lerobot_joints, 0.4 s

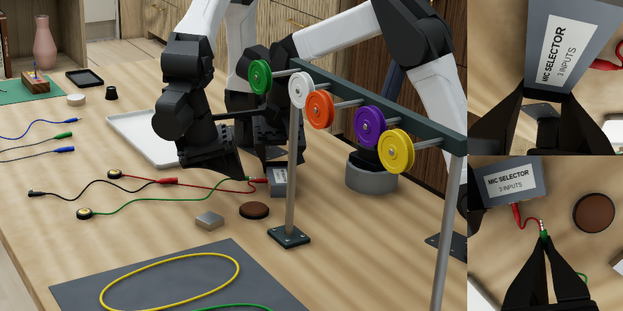R joints 30 12 113 66 77 64, 236 -110 46, -28 10 -96, 57 82 -8, 8. L joints 80 32 87 45 74 -43, 121 -135 18, -22 -31 -92, 81 -58 0, 48. Camera 1036 866 645, -57 -71 -41, -78 62 1
{"right_j1.pos": 29.9, "right_j2.pos": 12.4, "right_j3.pos": 113.1, "right_j4.pos": 65.7, "right_j5.pos": 76.9, "right_j6.pos": 64.0, "right_grip.pos": 10, "left_j1.pos": 79.7, "left_j2.pos": 31.6, "left_j3.pos": 87.5, "left_j4.pos": 44.8, "left_j5.pos": 74.0, "left_j6.pos": -43.4, "left_grip.pos": 63}

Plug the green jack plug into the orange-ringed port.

{"right_j1.pos": 32.0, "right_j2.pos": 10.9, "right_j3.pos": 115.5, "right_j4.pos": 64.7, "right_j5.pos": 76.9, "right_j6.pos": 67.2, "right_grip.pos": 0, "left_j1.pos": 79.7, "left_j2.pos": 31.6, "left_j3.pos": 87.5, "left_j4.pos": 44.8, "left_j5.pos": 74.0, "left_j6.pos": -43.4, "left_grip.pos": 50}
